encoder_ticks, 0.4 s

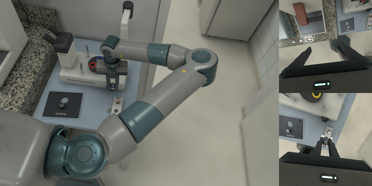R joints 102 45 -109 124 -89 76 -112, 497 -209 174, 0 0 -100, 15 -99 0, 24. L joints -1 129 29 119 137 -91 40, 377 361 511, 0 0 -100, 0 -100 0, 128. Torso joints 722. Base. Camera -90 -351 1032, 56 1 -83, 14 -99 8
3207,2561,802,3455,1035,2915,776,24,2039,3519,2382,3400,3607,1014,2506,128,722,0,0,2048

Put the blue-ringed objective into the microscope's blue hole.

3209,2425,840,3224,1110,2942,548,0,2040,3519,2382,3399,3608,1013,2505,128,722,0,0,2048
